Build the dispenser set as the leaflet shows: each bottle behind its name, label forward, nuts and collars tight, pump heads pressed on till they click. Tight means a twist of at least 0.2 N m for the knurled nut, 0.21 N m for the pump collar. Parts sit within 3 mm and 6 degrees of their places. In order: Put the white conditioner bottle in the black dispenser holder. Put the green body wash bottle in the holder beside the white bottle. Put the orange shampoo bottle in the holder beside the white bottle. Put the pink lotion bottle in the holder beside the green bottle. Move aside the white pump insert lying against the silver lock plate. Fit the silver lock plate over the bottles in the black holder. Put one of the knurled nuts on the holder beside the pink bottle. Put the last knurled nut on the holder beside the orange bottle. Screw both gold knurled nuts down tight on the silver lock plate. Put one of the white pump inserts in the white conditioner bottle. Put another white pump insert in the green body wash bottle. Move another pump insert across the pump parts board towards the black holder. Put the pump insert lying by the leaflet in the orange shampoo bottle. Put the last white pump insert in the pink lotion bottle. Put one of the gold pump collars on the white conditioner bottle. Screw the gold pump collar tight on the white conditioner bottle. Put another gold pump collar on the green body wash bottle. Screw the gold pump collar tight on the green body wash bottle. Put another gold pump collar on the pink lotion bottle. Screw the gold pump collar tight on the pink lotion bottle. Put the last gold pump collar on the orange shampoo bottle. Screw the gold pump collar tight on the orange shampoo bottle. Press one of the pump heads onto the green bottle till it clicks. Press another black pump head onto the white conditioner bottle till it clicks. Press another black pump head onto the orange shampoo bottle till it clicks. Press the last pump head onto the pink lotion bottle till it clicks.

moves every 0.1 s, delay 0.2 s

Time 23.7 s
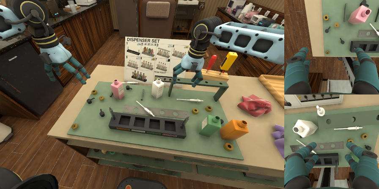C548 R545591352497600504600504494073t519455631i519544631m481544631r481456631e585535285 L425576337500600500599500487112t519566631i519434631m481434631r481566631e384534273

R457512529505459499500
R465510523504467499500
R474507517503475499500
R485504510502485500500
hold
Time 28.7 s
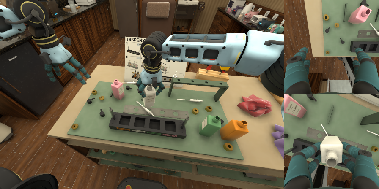C548 R504597330500599510600499509044t519470631i519530631m481530631r481470631e571530288 L425576337500600500599500487112t519566631i519434631m481434631r481566631e385534274

R479510455499519500500e485489497
R484509465499514501500
R491506479499508501500
R496503489
hold
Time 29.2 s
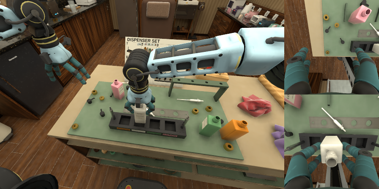C548 R496600315501600510599500487044t519470631i519530631m481530631r481470631e566525287 L425576338500600500599500487112t519566631i519434631m481434631r481566631e385534274

hold
hold
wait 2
R501500500500501500500
R501502501499502499500
R501504501
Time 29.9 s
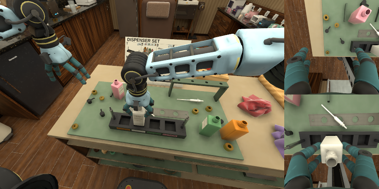C548 R496601314501600509599500487044t519470631i519530631m481530631r481470631e566525287 L425576338500600500599500487112t519566631i519434631m481434631r481566631e385534274

R501506501
R501506500
R501505499
R501503499
R501502499
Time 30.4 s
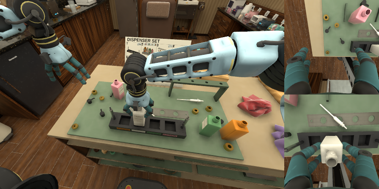C548 R496603315502600508599499485044t519470631i519530631m481530631r481470631e565526288 L425576338500600500599500487112t519566631i519434631m481434631r481566631e385534274

R501502499
R501503499
R501503498
R501504498
R501505499
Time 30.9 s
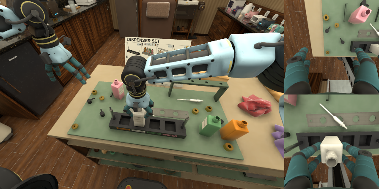C548 R496604315502600508599499485044t519470631i519530631m481530631r481470631e565527288 L425576338500600500599500487112t519566631i519434631m481434631r481566631e385534274

R501507499
R501507499
R501507499
R501506499
R501506499
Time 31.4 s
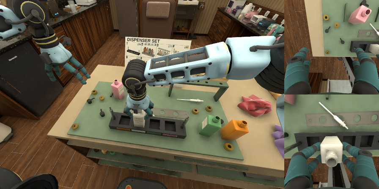C548 R496607315502600508599499485044t519470631i519530631m481530631r481470631e564528288 L425576338500600500599500487112t519566631i519434631m481434631r481566631e385534274

R501506499
R500505499
R500504499
R501503499
R501502499
